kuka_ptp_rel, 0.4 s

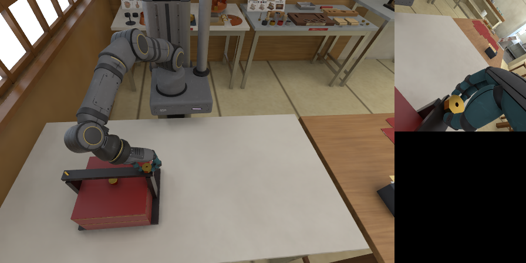R joints 32 50 23 58 17 88 -113, 529 -79 216, 0 0 -100, -10 99 0, 24, tips 13 19 104, 20 55 105, 5 55 105. Torso joints 593. Base. Camera 840 23 754, -63 9 -77, 10 99 4

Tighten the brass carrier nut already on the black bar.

PTP_REL {A1 -0.32, A2 -20.00, A3 -6.13, A4 30.15, A5 14.99, A6 -35.84, A7 26.49}
GRIP(7.1)
SET_thumb({thumb_x 1.7, thumb_y 10.2, thumb_z -2.3})
SET_index({index_x -0.8, index_y -5.8, index_z -1.6})
SET_middle({middle_x 0.1, middle_y -4.7, middle_z -1.6})
